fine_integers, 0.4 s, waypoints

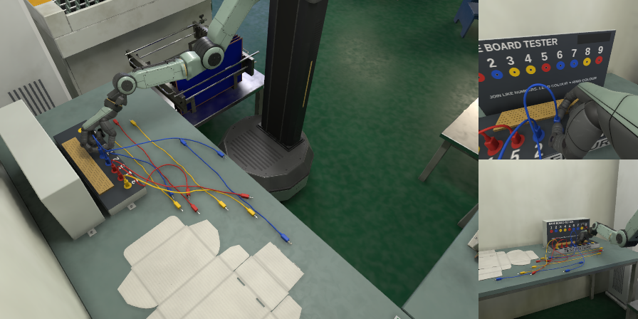R 854 -15 820, 31 55 -78, 87 -48 1, 0, tips 23 42 128, 27 68 131, 8 54 75, -14 52 66. Base. Camera 999 916 1761, -41 -48 -78, -76 66 0
85352,-1460,82018,-23097,-13679,-8294,42,2348,4178,12829,2653,6827,13059,802,5432,7485,-1411,5239,6640,0,0,0

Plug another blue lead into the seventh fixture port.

85369,-1464,81464,-23107,-13683,-8295,25,2625,6021,11866,2819,5023,11845,802,5432,7585,-1411,5139,6740,0,0,0
